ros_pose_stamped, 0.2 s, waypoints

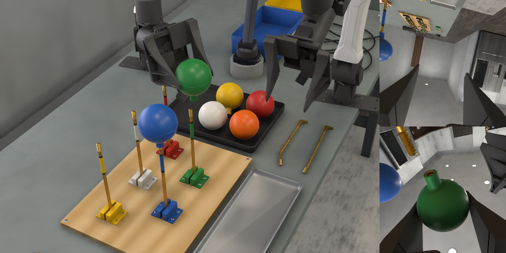R 515 42 287, 60 78 18, -80 60 6, 74. L 501 230 264, 90 -14 -41, 14 99 -1, 75. Camera 1339 393 842, -73 -32 -60, -37 93 -4
right_pose: {position: {x: 0.5155, y: 0.0416, z: 0.2872}, orientation: {x: -0.264, y: 0.582, z: 0.362, w: 0.678}}
right_gripper: {position: 0.0735}
left_pose: {position: {x: 0.5010, y: 0.2296, z: 0.2638}, orientation: {x: 0.057, y: 0.837, z: -0.045, w: 0.543}}
left_gripper: {position: 0.0750}

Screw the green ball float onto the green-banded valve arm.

right_pose: {position: {x: 0.5144, y: 0.0411, z: 0.2757}, orientation: {x: -0.264, y: 0.582, z: 0.362, w: 0.678}}
right_gripper: {position: 0.0694}
left_pose: {position: {x: 0.5010, y: 0.2296, z: 0.2637}, orientation: {x: 0.057, y: 0.837, z: -0.045, w: 0.543}}
left_gripper: {position: 0.0747}
